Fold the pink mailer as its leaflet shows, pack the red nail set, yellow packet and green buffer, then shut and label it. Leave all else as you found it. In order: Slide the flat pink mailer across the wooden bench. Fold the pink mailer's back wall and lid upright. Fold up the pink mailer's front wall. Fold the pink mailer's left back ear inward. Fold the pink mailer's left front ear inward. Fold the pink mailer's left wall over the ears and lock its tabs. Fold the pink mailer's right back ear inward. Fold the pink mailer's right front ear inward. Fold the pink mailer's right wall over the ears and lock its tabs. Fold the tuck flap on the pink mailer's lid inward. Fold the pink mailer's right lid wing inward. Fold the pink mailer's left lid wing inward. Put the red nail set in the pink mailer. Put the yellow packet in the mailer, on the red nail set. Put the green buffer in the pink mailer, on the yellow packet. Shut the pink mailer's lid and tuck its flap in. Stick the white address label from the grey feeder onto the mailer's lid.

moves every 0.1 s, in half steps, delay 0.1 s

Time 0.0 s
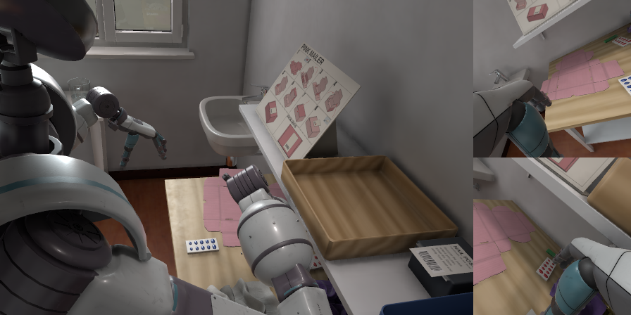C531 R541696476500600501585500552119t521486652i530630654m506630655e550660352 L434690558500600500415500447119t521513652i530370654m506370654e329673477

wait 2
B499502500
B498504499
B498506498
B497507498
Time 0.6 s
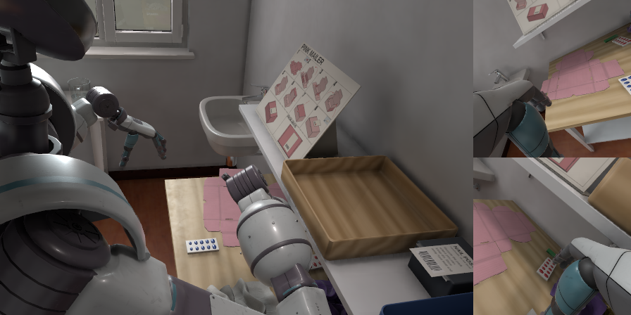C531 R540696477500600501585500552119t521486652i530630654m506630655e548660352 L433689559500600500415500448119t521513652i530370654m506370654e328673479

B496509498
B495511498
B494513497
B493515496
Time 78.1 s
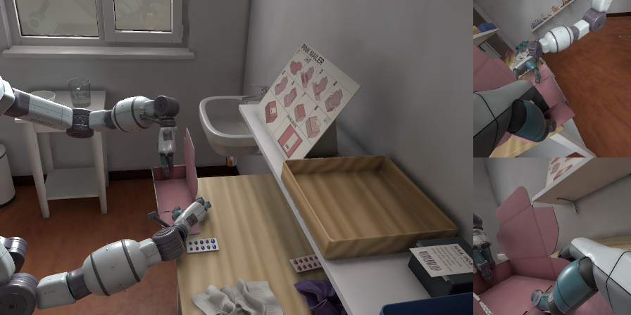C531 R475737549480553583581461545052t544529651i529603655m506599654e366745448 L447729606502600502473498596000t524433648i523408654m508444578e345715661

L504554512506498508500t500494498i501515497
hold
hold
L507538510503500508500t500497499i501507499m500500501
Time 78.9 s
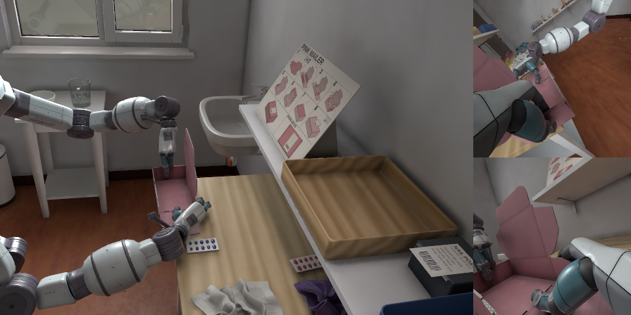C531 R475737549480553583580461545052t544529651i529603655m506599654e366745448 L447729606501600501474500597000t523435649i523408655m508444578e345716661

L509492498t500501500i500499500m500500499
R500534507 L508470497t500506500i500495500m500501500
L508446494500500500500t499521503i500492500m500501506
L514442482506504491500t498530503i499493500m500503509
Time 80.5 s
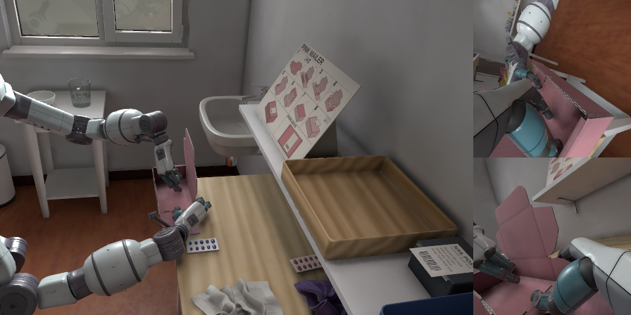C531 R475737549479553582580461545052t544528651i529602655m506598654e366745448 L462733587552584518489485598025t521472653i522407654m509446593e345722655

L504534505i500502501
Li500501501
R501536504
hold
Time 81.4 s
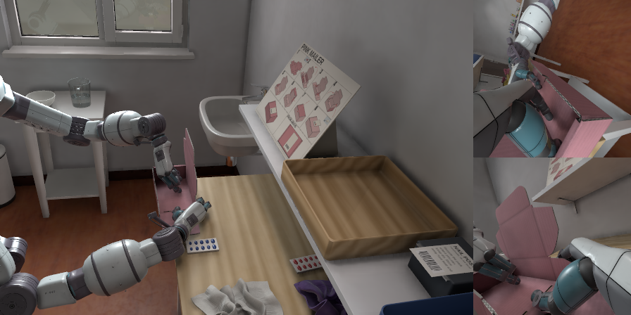C531 R475737549479553582580461545052t544528651i529602655m506599654e366745448 L462733587553583516488488599024t521472653i522409655m509446593e344722655

R514478519498496491500
R520482487
R530484440498500494500 Li500499501
R535486404t495499500i501503500m500501501 L504530505
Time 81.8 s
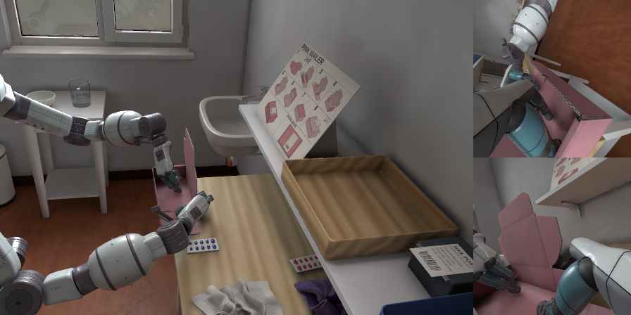C531 R478731547479555581578459548060t523517653i529596655m506598654e370741447 L462733587553583516489488599024t521472653i522408655m509446593e344722656

R538488387t498498500i500505500m500503500 L504528505
R535492396
R523496438
R510500480t500499500 Li500498501
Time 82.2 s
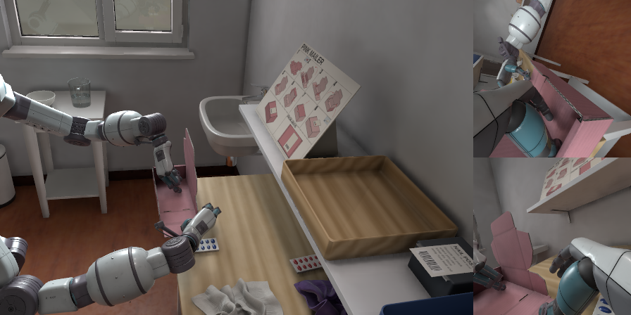C531 R485728526480555581577458547066t521515653i529601655m506601654e372737440 L462733587553583516489488599024t521472653i522410655m509446593e344722656

hold
hold
hold
Li500499500
R504506502 Li500498500
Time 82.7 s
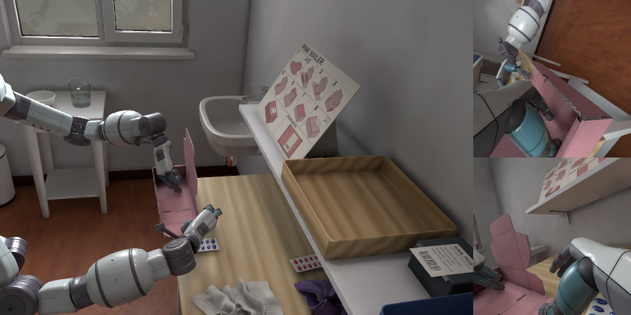C531 R485728526480555581577458548066t521515653i529601655m506601654e372737440 L462733587553583516489488599024t521472653i522409655m509446593e344722656

R507510502
hold
hold
hold
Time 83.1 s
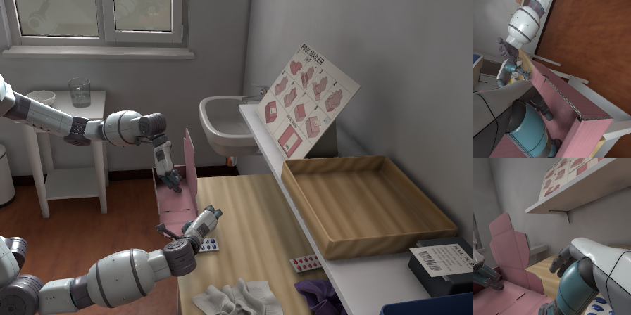C531 R485728526480555581577458548066t521515653i529601655m506601654e372737440 L462733587553583516489488599024t521472653i522409655m509446593e344722656

R504490499501500504500
R504478499500500507500
R504484499
hold
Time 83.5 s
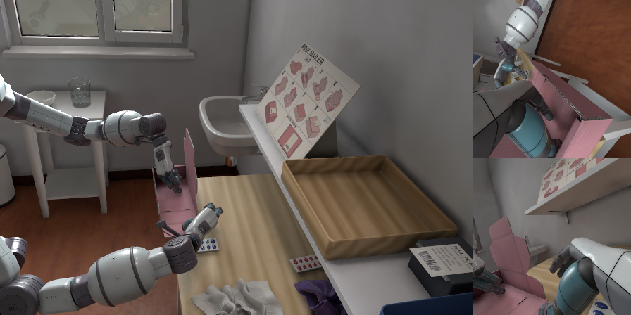C531 R485725526478554581578460548066t521515653i529601655m506601654e373736439 L462733587553583516489488599024t521472653i522409655m509446593e344722656

hold
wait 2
Rt500497501i499504501m500494498 Li500498500
Rt500488501i497514501m500478487
Rt500479500i494522499m501462467 Li500498501
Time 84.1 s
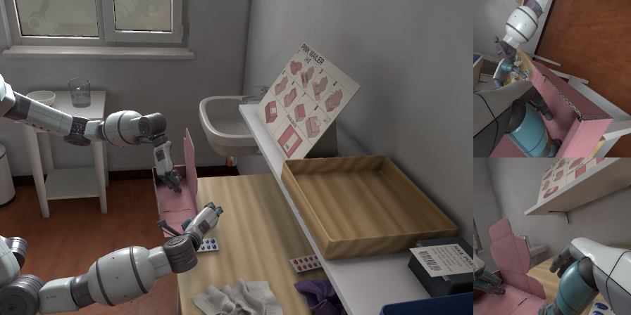C531 R485725526478554581578460548069t521510654i528607656m506592650e373736439 L462733587553583516489488599024t521472653i522409654m509446593e344722656

Rt501477498i494521497m502462453 Li500498501
Rt500483497i495514497m502477455
Rm501492473
Rt500497499m501498489
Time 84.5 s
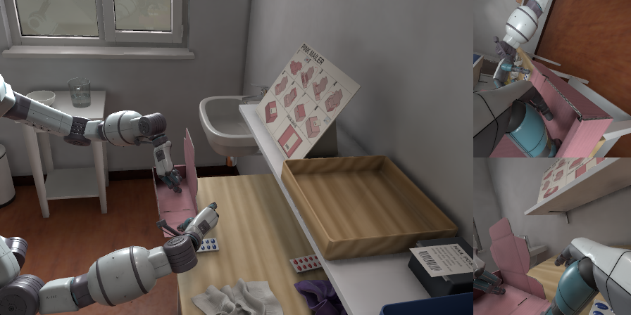C531 R485725526478554581578460548084t521487652i522629653m508555597e373736439 L462733587553583516489488599024t521472653i522409654m509446593e344722656

Rm500500496
hold
Rm500500499
R506502501496498495500t500508502i500498501
R511500502487488480500t500511502i500495502 Li500498501
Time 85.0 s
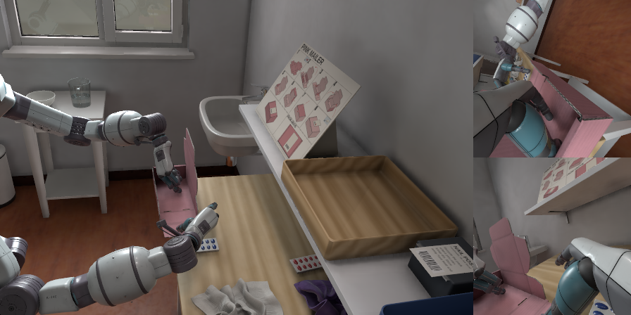C531 R485725526478555581578460548085t521487652i521629653m508555593e374735439 L462733587553583516489488599024t521472653i522409654m509446593e344722656

R515498504478476464500t500514501i500492501
R518496507474472455500t500512500i500490501
R516496505471472452500t500510500i500490500 Li500497501
R515496504470470453500t500509500i500493499
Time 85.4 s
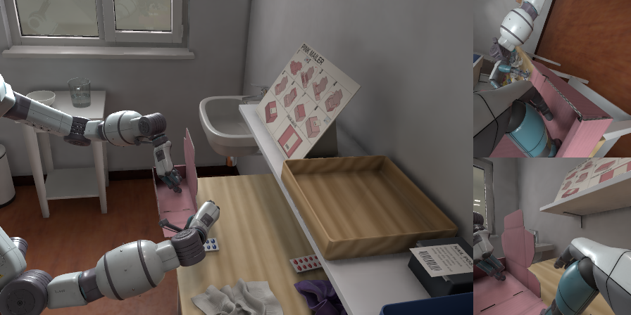C531 R488724526484572568556450566063t522503653i521617656m508554593e382729441 L462733587553583516489488599024t521472653i522409655m509446593e344722656

R515498504470470453500i500493499
R515500506470470450500t500505500i500492500
R514500505470470450500t500503500i500496500
R514498505471470452500i500496500
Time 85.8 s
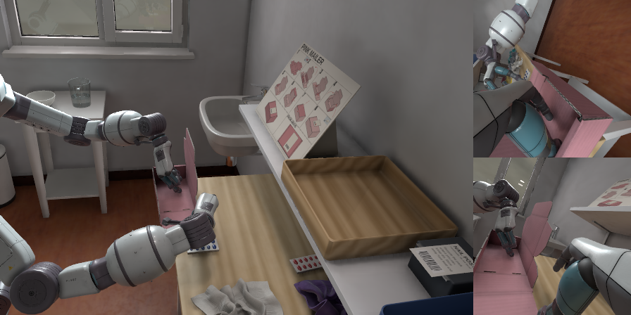C531 R491724526502588548520452586050t522511653i522607655m508554593e389721441 L462733587553583516489488599024t521472653i522409655m509446593e344722656

R512500506471470452500t499500500i500499500
R511504504471472454500t500509500i501490500m500500498
R512504503472474456500t500501500i500499500m501500500
R509510508477476462500t500504500i500496500m501500500
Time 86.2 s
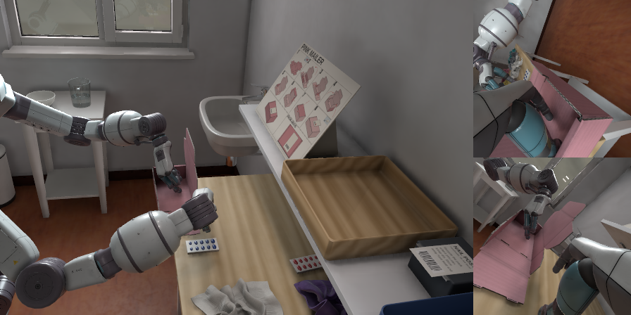C531 R494724526526591532486471595042t521515654i522601655m508554592e393717440 L462733587553583516489488599024t521472653i522409655m509446593e344722656

R504522519483482470500t500496500i499503500m500500501
R498538534491490484500
R488544537495498496500
R468528514494502499500e481514482
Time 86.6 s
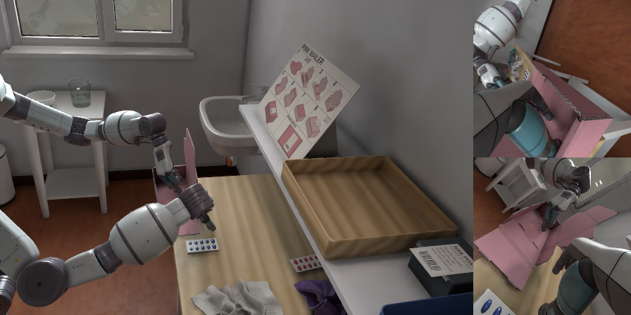C531 R494729531540588526471485594045t521513654i521603655m509554593e392718442 L462733587553583516489488599024t521472653i522409655m509446593e344722656

R448510491492502499500
R438500491489502498500
R436498511486502498500
R438498531486502498500
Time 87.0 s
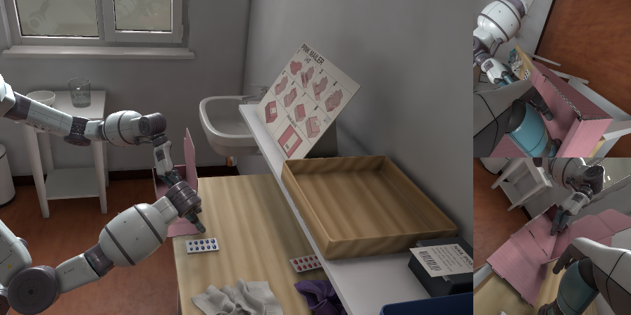C531 R482730530542589519473493596046t521513654i521603655m509554593e387720434 L462733587553583516489488599024t521472653i522409655m509446593e344722656

R449500546489502498500
R465502556 L504528505
R484504565498500501500i501501500
R506504568498500501500i501501499 Li501497501
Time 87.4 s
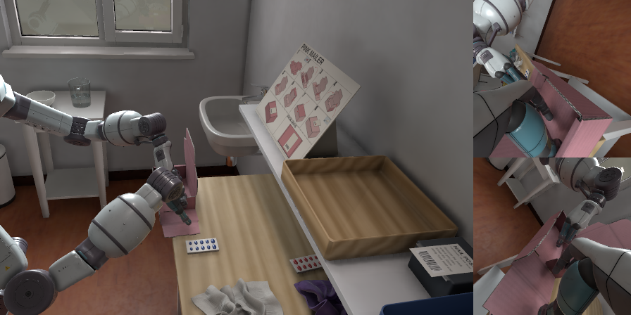C531 R472729540544589512474499597046t521513654i521603655m509554593e387722437 L462733587553583516489488599024t521472653i522409655m509446593e344722656

R520504563
R521502542
R509498518
R488474501
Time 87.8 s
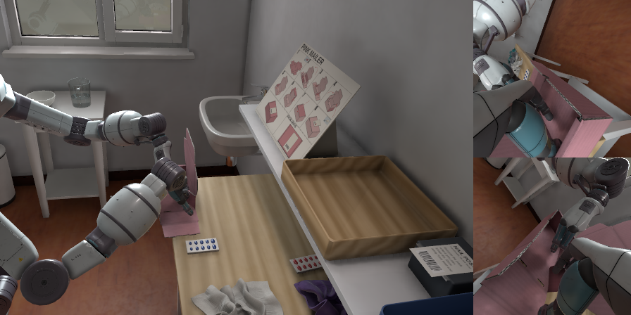C531 R474729551543589511474500597046t521512654i522603654m509554593e392721445 L462733587553583516489488599024t521472653i522409655m509446593e344722656

R471454492501500502500
R460444480499500506500
R454452462496500515500i499501501 Li501496500
R450472430492500533500i499500501
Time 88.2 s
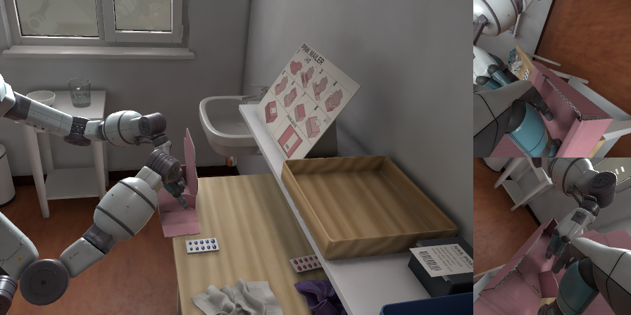C531 R466719548541590511474500597046t521512654i522604654m509554593e392718440 L462733587553583516489488599024t521472653i522409655m509446593e344722656

R449492406489500548500
R448500394486500555500i500499500
R451510404487500550500
R464532439490500533500 L504526505i501497501
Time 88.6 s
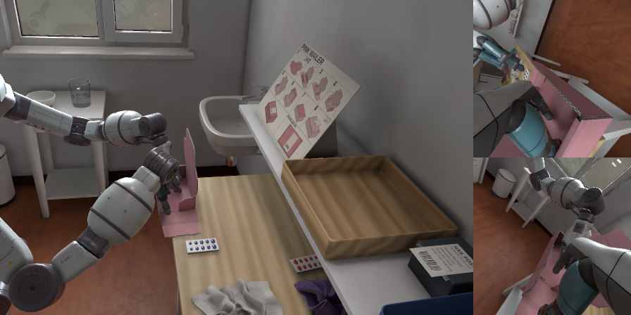C531 R453716528511599504474499597046t521512654i521603655m509554593e390713430 L462733587553583516489488599024t521472653i522408654m509446593e344722656

R478554471495500516500
R499558488 Li501497502
R522544496498500504500 L504528505
R546526508
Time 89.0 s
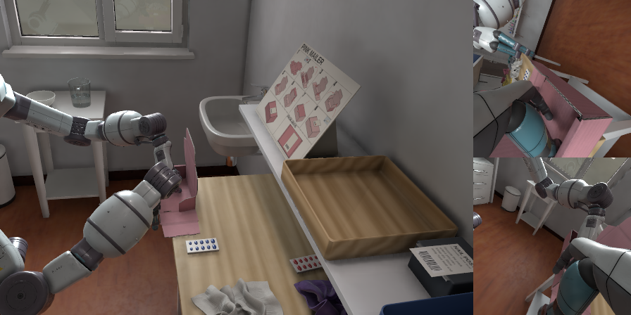C531 R449726521500600501474500597046t521512654i521603655m509554593e387716428 L462733587553583516489488599024t521472653i522409655m509446593e344722656

R561510522 Li501497501
R559504538
R547504552
R529504566
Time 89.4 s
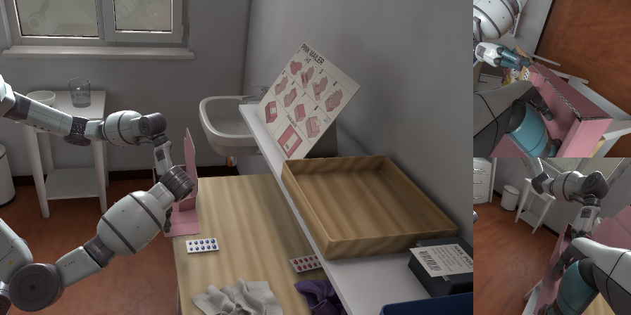C531 R460727527499600500474500597046t521512654i522603655m509554593e394714438 L462733587553583516489488599024t521472653i522409655m509446593e344722656

R512502569
R489504566
R473504558
R465504544
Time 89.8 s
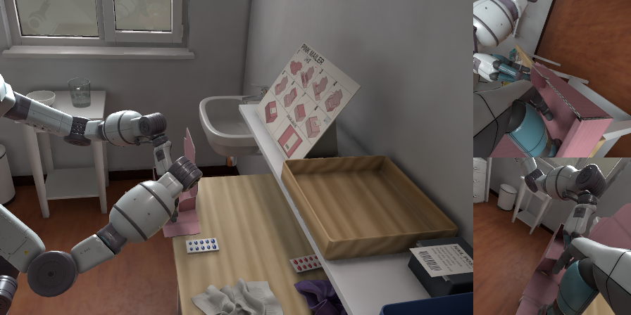C531 R460727541499600500474500597046t521512654i521602655m509554593e397715447 L462733587553583516489488599024t521472653i522409655m509446593e344722656

R466500528
R482492513
R502474506i500501500 Li501496500
R515446504
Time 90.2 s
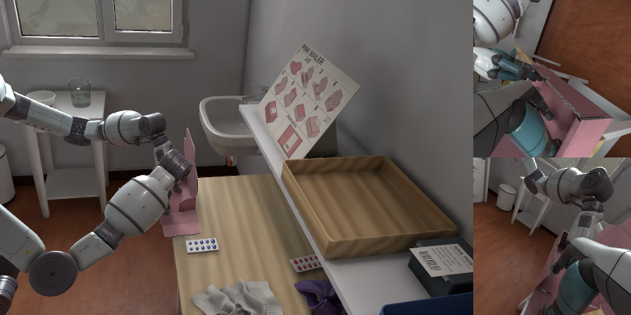C531 R454725546500600500474500597046t521512654i521603655m509554593e397715448 L462733587553583516489488599024t521472653i522409655m509446593e344722656

R515434504
R510458503
Li501497501
hold
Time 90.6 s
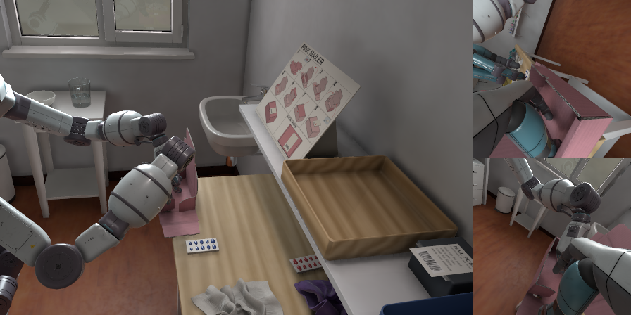C531 R456715546500600500474500597046t521512654i521604655m509554593e401711450 L462733587553583516489488599025t521472653i522408654m509446593e344722656

hold
R506504501
hold
hold
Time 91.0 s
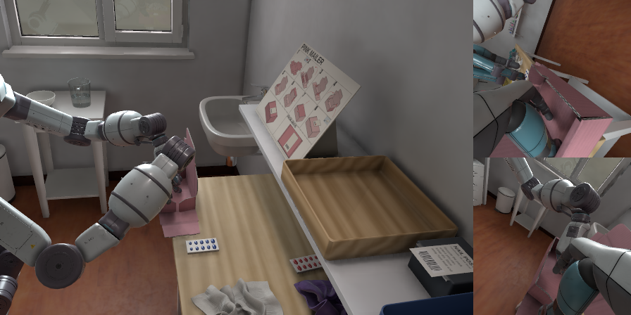C531 R456715546499600500474500597046t521512654i521604655m509554593e401711450 L462733587553583516489488599024t521472653i522408654m509446593e344722656

Li501497502
R506500485t500502500i500497500
R515490454501502502500t500506500i500494500
R515494426510512503500t500509500i500491500 Li501497501
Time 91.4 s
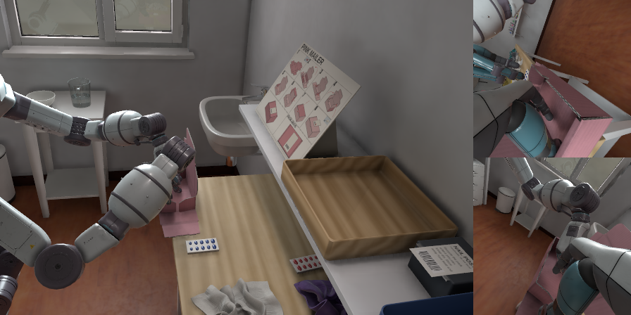C531 R456714544500600500474500597045t521513654i521602655m509554593e400711449 L462733587553583516489488599024t521472653i522409655m509446593e344722656

R505516416522532506500t500511500i501489500
R493536418529546508500t500510500i501495500e406548391
R488542424533550510500t500503500i501495500e390546387
R487542430534550509500t500503500i500496500e385524376
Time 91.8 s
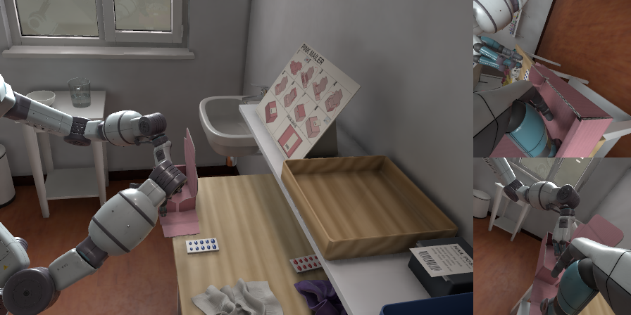C531 R456718525497598520504480598028t521525654i522592655m509554593e383719426 L462733587553583516489488599024t521472653i522409655m509446593e344722656

R484546432537552510500t500501499e375490356
R482546426539556508500t500500499i500499500e366456345
R482548426539556508500t500501500i500499500e369438358 Li501497500
R480548430537554510500t500507499i501492498m500500498e380428380 L504528505
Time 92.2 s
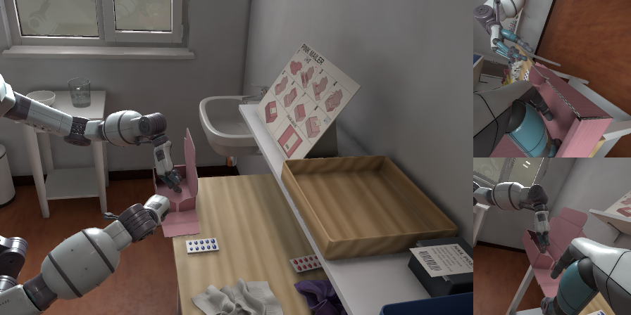C531 R452727511504589545543458580026t521526653i522589655m509554593e356711395 L462733587553583516489488599024t521472653i522409655m509446593e344722656

R484556442538548511500t500502501i500499500m500500501e396448415 Li501496500
R492572459540540513500m500500501e409506466
R499588476538534514500m500500501e415572516
R507588492532528513500t500499500e424608549
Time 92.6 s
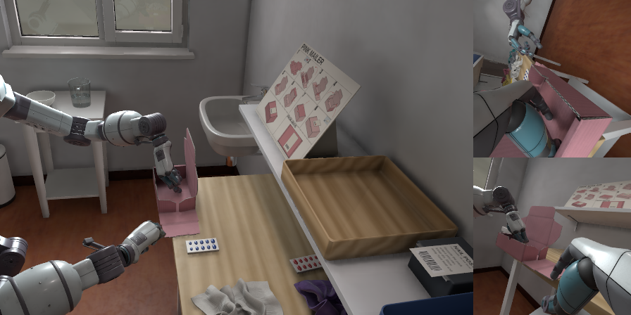C531 R450739502513574566567445549023t521528654i522588655m509554593e336711386 L462733587553583516489488599025t521472653i522408654m509446593e344722656

R514570515526520511500e453598558
R524538539514510505500e504552542
R527508552504504502500 Li501498501
R519484546
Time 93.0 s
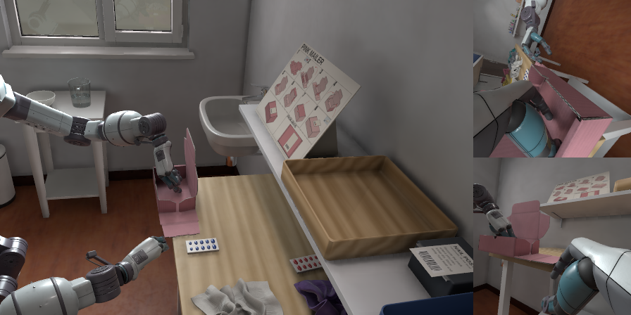C531 R454747509516567573574443536023t521528654i522588655m509554593e335724395 L462733587553583517489488599024t521472653i522408654m509446593e344722656

R508466531 Li501498502
R506448521496496498500
R507436520490490497500i500501500
R510430530481480494500e565442486
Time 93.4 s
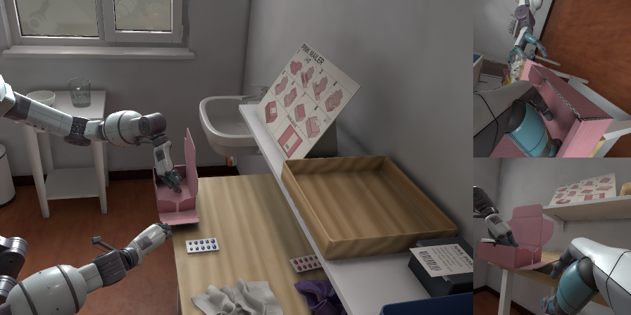C531 R454737514515569571572443540023t521528654i522588655m509554593e343715391 L462733587553583517489488599024t521472653i522409655m509446593e344722656

R512430539470470490500e577460510
R511438542459456488500e584500545
R510448543453448488500e593530578
R512458543452444486500e604534599 Li501497500
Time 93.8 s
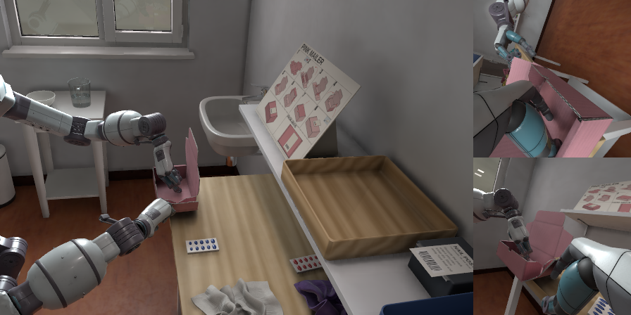C531 R455724521505583556555451568023t521528653i522588655m509554593e356711395 L462733587553583517489487599024t521472653i522409655m509446593e344722656

R515464546456444488500i499501500e612518606
R517464550464448489500e612488596 Li501496500
R520464553470452490500e606466585
R522466556474456492500
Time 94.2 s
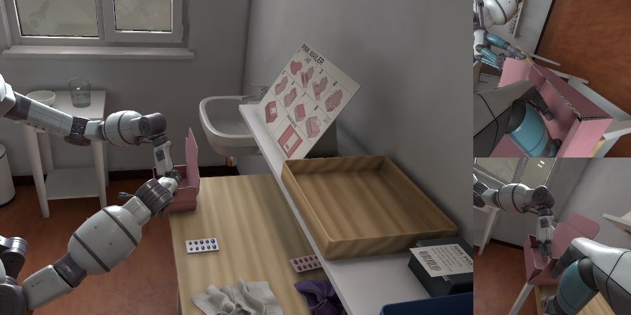C531 R458716531497596527514473595023t521528653i522588655m509554593e384712420 L462733587553583517489487599024t521472653i522409654m509446593e344722656

R522472559475460494500
R520482560475462494500
R517496560475466494500 Li501497501
R513510558478472494500
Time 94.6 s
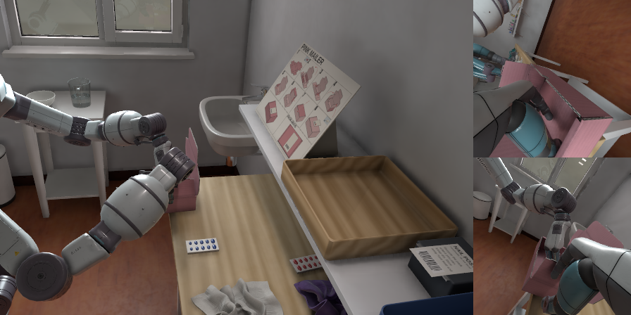C531 R461711541497599511487489599023t521528653i522588655m509554593e397705434 L462733587553583517489487599024t521472653i522408654m509446593e344722656

R508524551484480495500
R504538539490488497500
R502550523496494498500i499504500
R503556508i499505500
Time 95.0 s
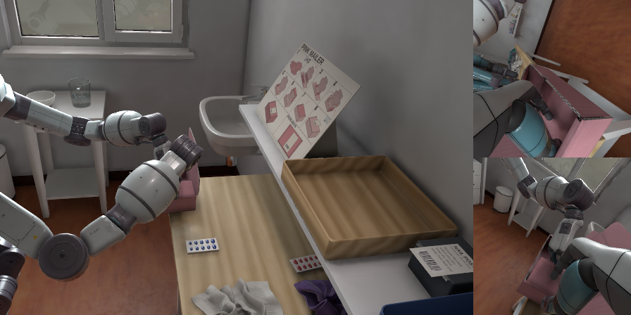C531 R461717550500600500473500596022t521528653i522586654m509554593e405702447 L462733587553583517489488599024t521472653i522408654m509446593e344722656

R505556496
R507554490i499504501
R507544490
R505528494498500501500
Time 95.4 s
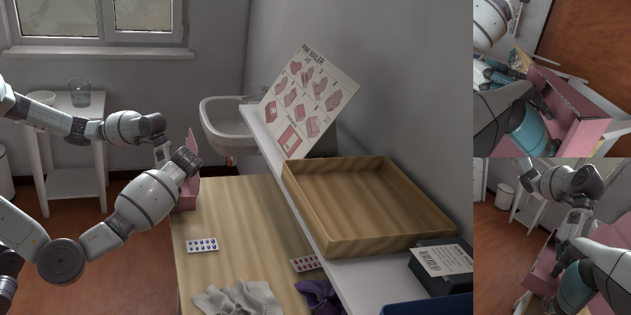C531 R462727549500600501473499596025t521528653i522592655m509554593e402707446 L462733587553583516489488599025t521472653i522408654m509446593e344722656

Ri500498500 Li501498501
Ri500497500 Li501498502
R503506498i500496500
R503508498t500504500i500498500
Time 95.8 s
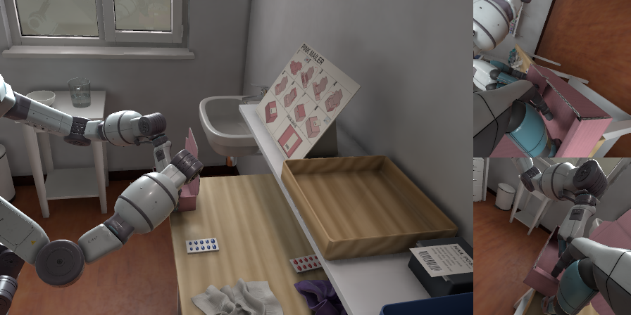C531 R462727549500600500473500596025t521528653i522592655m509554593e402707446 L462733587553583516489488599024t521472653i522409655m509446593e344722656

R504512499t500505500
R504514499t500505500i500498499
Rt500505500 Li502497500
Rt500504500
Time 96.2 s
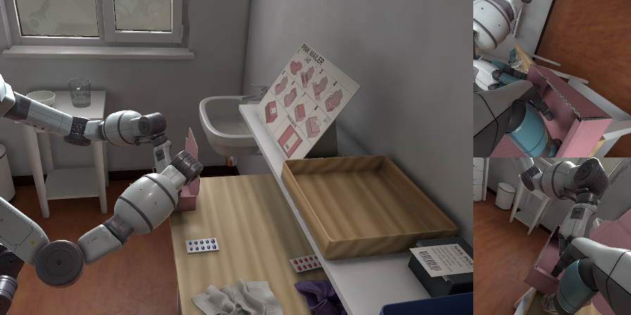C531 R462729549500600500473500596020t521533653i522592655m509554593e402707446 L462733587553583516489488599024t521472653i522409656m509446593e344722656

Rt500504500i500499500
Rt500504500i500500501
Rt500504500i500500501
Rt500504500i500499500
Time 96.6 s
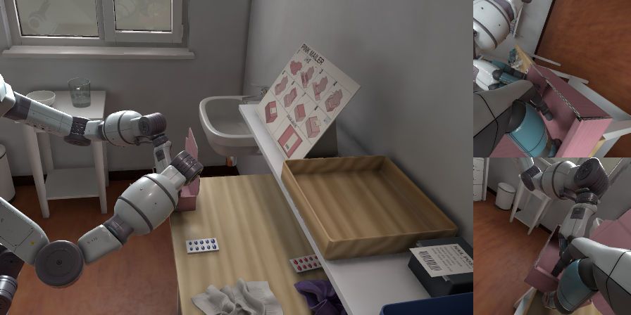C531 R462729548500600500473500596015t522538653i521594655m509554593e402707446 L462733587553583516489488599024t521472653i522409655m509446593e344722656

Rt500504500
Rt499504500
Rt499504500
R504506499t500504500
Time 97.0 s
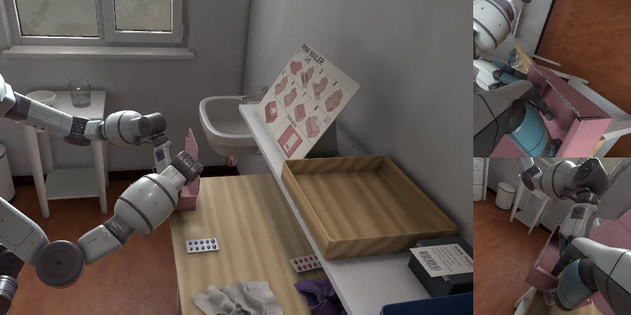C531 R462729548500600500473500596011t521543653i521594655m509554593e402707446 L462733587553583516489488599024t521472653i522409655m509446593e344722656

Rt500504500
R504506499t500504500
R503508498t500504500
R505508496t500504500 Li502498500
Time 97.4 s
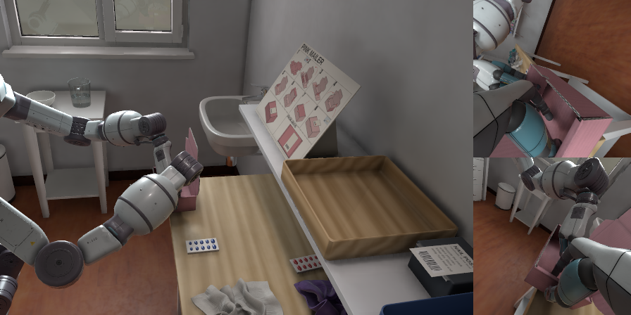C531 R462729548500600500473500596006t521547654i521594655m509554593e402707446 L462733587553583516489488599024t521472653i522409655m509446593e344722656

Rt501505498i501492499m500500499
Ri501491499m500500498
R503506500t500504498i501490499m500500497
Rt500505498i501491499m500500497
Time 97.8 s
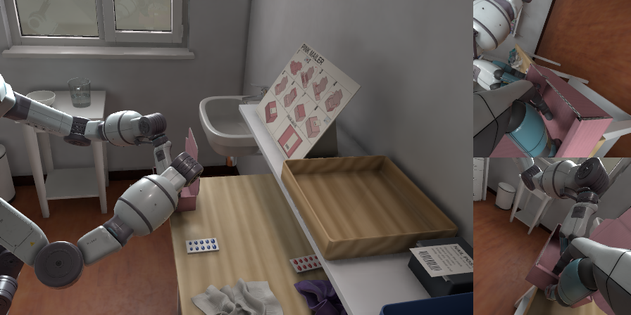C531 R462730548500600500473500596002t522550653i522590655m509554591e402707445 L462733587553583516489488599024t521472653i522408654m509446593e344722656

Rt500506498m500500497
Rt501507498i501492499 Li502498502
Ri501491498m500500498
Rt501509497i501490498
Rt501510497i501489498
